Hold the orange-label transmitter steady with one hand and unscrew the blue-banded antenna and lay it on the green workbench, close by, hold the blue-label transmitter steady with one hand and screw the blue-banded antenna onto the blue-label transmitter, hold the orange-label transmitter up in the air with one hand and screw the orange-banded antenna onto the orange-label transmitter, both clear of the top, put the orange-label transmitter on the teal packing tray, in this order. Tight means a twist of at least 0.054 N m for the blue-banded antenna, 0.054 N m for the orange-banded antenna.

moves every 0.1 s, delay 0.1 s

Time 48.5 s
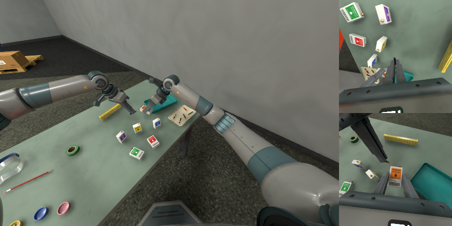C546 R460630384442580513539514591044e568605330 L441629376531592522414518548006e361560302

R474537518506522488500 L476539507524487504500
R482541513505517491500 L482542505519490503500
R489541509504512494500 L487541503515493502500
R495535504 L494535501
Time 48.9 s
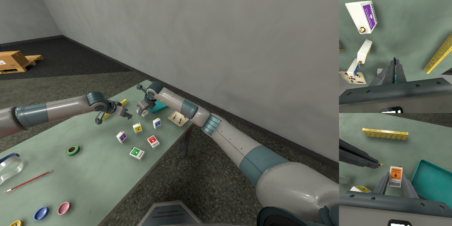C546 R451642390458586529560502580044e553606330 L433643379522585548407503538006e355568293

R498526501 L497527500505498501500
R501517499 L500516500
R501509499 L500509499
hold
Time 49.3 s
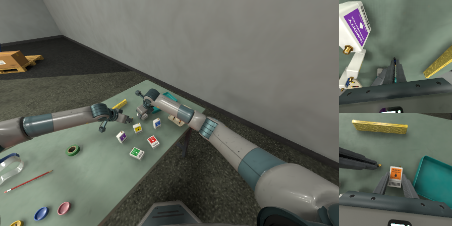C546 R450651391460586532563500577044e550609328 L432651379521582553407500536006e354576290

R501501499500500500519 L501501499500500500516
hold
hold
hold
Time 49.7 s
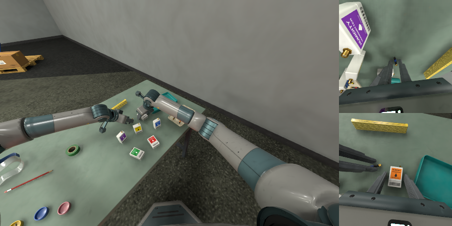C546 R450652391460586533564500577063e550610328 L432652379521582553407500536022e355576290

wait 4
R502498500
hold
hold
R503495498 L501495497
R505491496 L500492495500500500503e498494500
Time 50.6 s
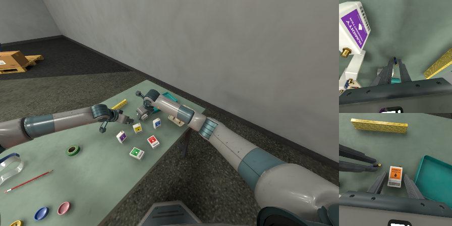C546 R450652391461586532563500577063e550610328 L432652379521582553407500536022e355576290

R508483493500499500500 L498486491e496492497
R512474491500498500500 L497483488e494489495
R516464489499494501500 L497483488
R519458487497489502496 L498486490
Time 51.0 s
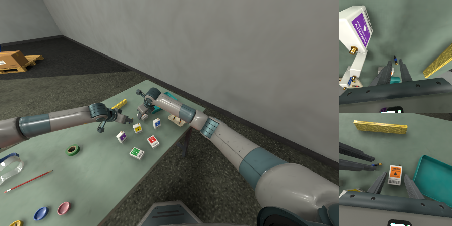C546 R452647389460586532563500578063e553609329 L431648377521582553407500536025e353574289

R522459488496482504500 L499491493
R524463488494475506500
R527472488494469509500
R528482487494466511495
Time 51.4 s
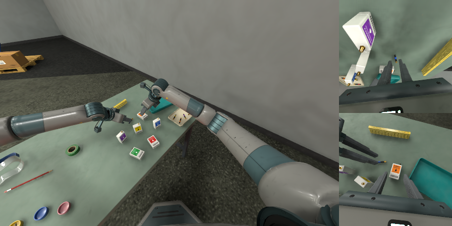C546 R458635386453585522549504587059e561604332 L430645375521582553407500536025e351572287

R529489487495464513500e524500498
R529492487496464515500e517503497
R530494487496465517500
R531494487497466519495
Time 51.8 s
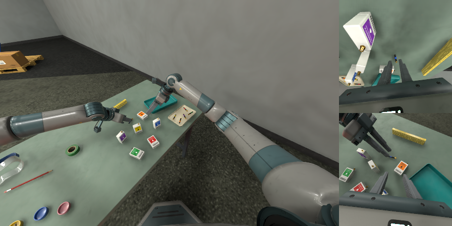C546 R467631382439579497512514598054e570603331 L430645375521582553407500536025e351572287

R532494488498467520500
R532495488499468522500
R531499488499469523500
R530506488499471523497
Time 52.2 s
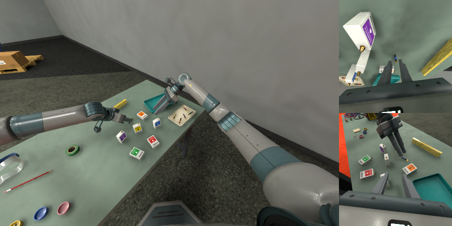C546 R477629378430565470473515595049e572604331 L430645375521582553407500536025e351572287

R528515489499475522500
R525522491500479520500
R518522492500485515500
R513518494500490510500
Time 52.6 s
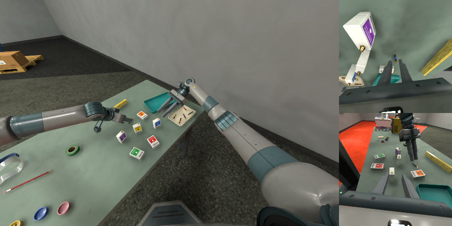C546 R486633375428547449444506583046e568603331 L430645375521582553407500536025e351572287

hold
R504505497
hold
hold
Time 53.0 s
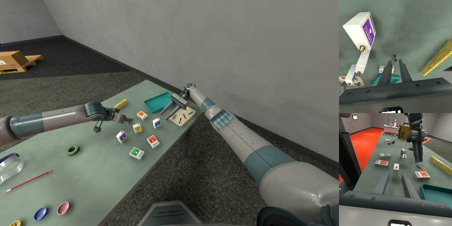C546 R489638374429540442437500578046e563602332 L430645375521582553407500536025e351572287

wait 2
R499500497 L501497498499500501500
R496502494 L501495498498500502500
R491506490 L501496499496500502500
R486509486 L501500501494500502500
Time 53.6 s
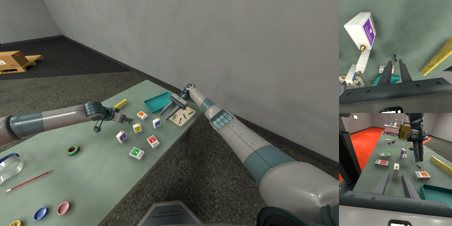C546 R488639374429541442437500578046e563603332 L430644375520583553407500536025e351571287

R482511482500500501500 L502508505494499502500
R479511481 L504515508
R481510482 L505518509497500502500
R484508485 L504518509499500501500
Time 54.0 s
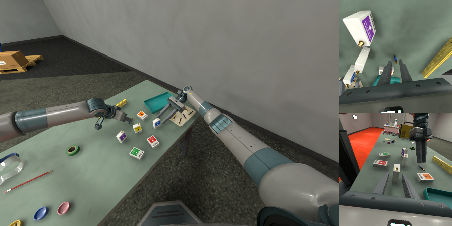C546 R483642370429541442437500578046e563607329 L431646376518586548406500535025e354571291

R490505489 L504513506
R494503493 L503508504
hold
hold
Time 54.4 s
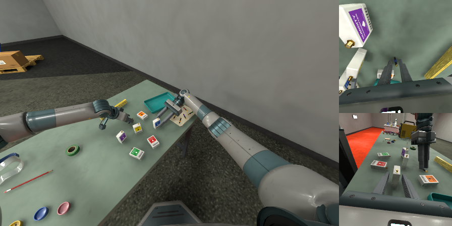C546 R478645366429540442437500578046e562611327 L432652378518587547406500535025e356573293

R501499498
R501499498500500500460 L501499499500500500475
R501499498500500500460
R501499499500500500460
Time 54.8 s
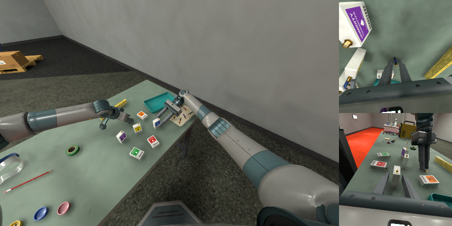C546 R478645366429540442437500578041e562611327 L432652379518586547406500535007e357574294

hold
hold
hold
R501496498 L501495499
R501491498 L501491499
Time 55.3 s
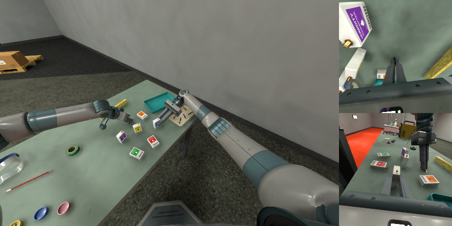C546 R478645366429540442437500578021e562611327 L432652379518586547406500535006e356574294

R501484498502501499500 L503483497498500499500
R500478497504503497500 L506476494494501497500
R499474496507506492500 L512470489488502495500e503478509
R497473494511509488500e526502496 L518465484482503492500
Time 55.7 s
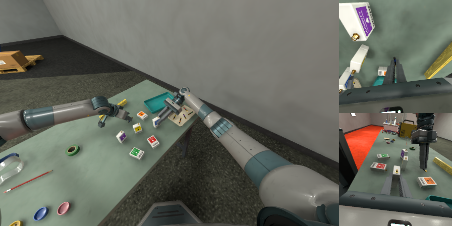C546 R478640365429544445438500579021e565611327 L433647378520588544407503536006e356572294

R496474492515513484500 L524462480476504489500
R495476491518516482500 L528460476472504487500
R495477490520517481500 L530458474469505486500
R496477490521518480500 L530457473468505487500
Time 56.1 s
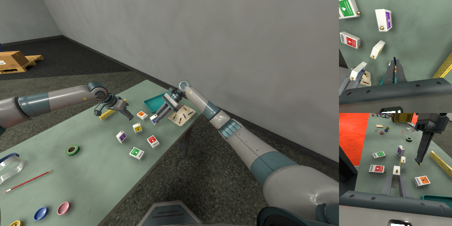C546 R476633364433564464450496586021e574611326 L439636372531593520409523535006e358564298

R496476491522519480500 L531457472468505487500
R497475491522519481500 L530456472467505488500
R497475492521518483500 L530455472467506488500
R498477493518516485500 L529454473467506489500
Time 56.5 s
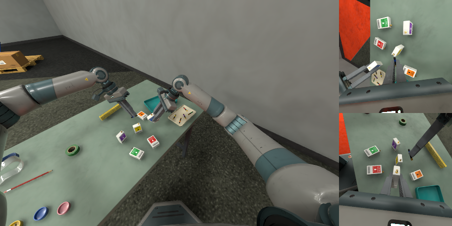C546 R474626361445584494466484593021e580606328 L448623364544589485416546527006e365561305

R499482495514513488500 L529453473467506490500
R500487496510509492500 L528455475468506491500
R500492497506505495500 L527461478471506492500
R501496498 L525470484475505494500
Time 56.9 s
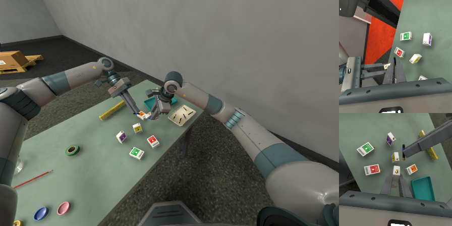C546 R474621359457589514476474593021e577599332 L457609356551572453423562513006e375560314

L523483490482504496500
L520494496488503497500
L515501499
L510504500
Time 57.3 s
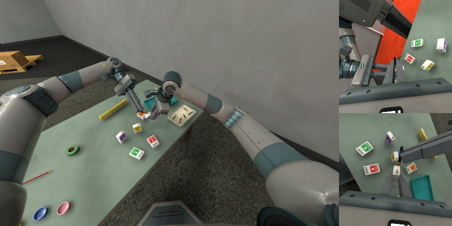C546 R474620359459590516477472593021e576598333 L464603353551559438426568503006e385562320

hold
L503501500
hold
hold
hold
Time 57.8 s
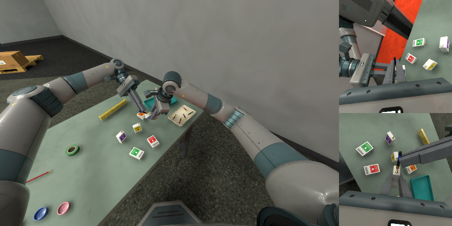C546 R474620359459590516477472593021e576598333 L465604353552558437427568502006e388563322

hold
hold
hold
R500499499 L500499498
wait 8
L501500499
hold
L502501500
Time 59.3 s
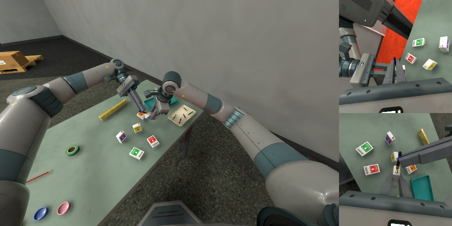C546 R474620359459590516477473593021e576598333 L465604353552558437427568502006e388563322

L503502500
L504502501
L504503501
L504502501
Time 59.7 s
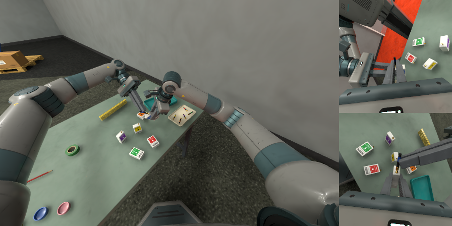C546 R474620359459590516477473593021e576598333 L466605354552558437427568502006e388564322

hold
hold
L501500499
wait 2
L501499499505506504500e510490505
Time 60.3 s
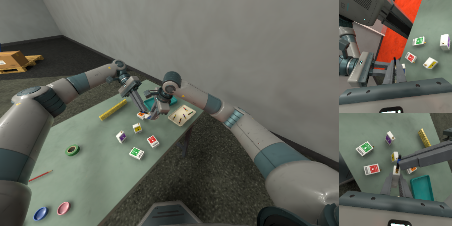C546 R474620359459590516477473593021e576598333 L467606354551558437427568502006e389564323

Re497505498 L501499499511511507500
L502499498515516509500
L502499498516516509500
L502499499512512506500
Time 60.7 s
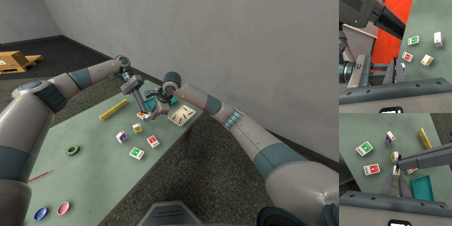C546 R474621359459590516477473593021e575599332 L467606354540568438423562519006e392560324

L501499499507507503516
hold
hold
hold
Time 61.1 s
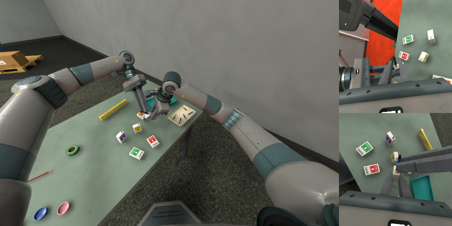C546 R474620359459590516477473593021e575599332 L467606354532574441423556530022e394556325

hold
L501499498502498500500
L500499498505496498500
L500499497511492496500
L500500497517488494500
